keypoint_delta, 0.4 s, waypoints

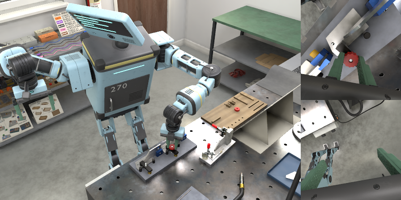R -452 700 884, 0 100 0, -88 0 -48, 110. L 89 1059 1042, 0 100 0, 95 0 -31, 29. Base. Camera 1125, -1 59 80, 100 2 0

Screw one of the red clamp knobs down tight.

R500500500 L500500500514500495486500505
